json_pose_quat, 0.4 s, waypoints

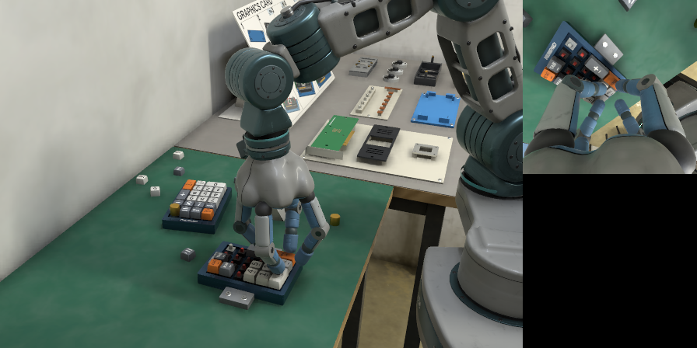R 374 -42 50, -15 6 -99, -92 35 16, 27, tips 0 -21 154, 27 0 157, 0 26 157, -26 0 157. Base. Camera 405 638 530, 0 -89 -46, -100 -1 1
{"arm": {"position": [0.374, -0.042, 0.050], "rotation": [0.045, 0.568, -0.819, -0.067], "gripper": 0.027, "thumb": [0.000, -0.021, 0.154], "index": [0.027, 0.000, 0.157], "middle": [0.000, 0.026, 0.157], "ring": [-0.026, 0.000, 0.157]}, "base": [0.000, 0.000, 0.000]}

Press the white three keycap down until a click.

{"arm": {"position": [0.374, -0.046, 0.049], "rotation": [0.047, 0.567, -0.819, -0.070], "gripper": 0.031, "thumb": [0.000, -0.024, 0.157], "index": [0.021, 0.000, 0.155], "middle": [0.000, 0.021, 0.155], "ring": [-0.022, 0.000, 0.156]}}
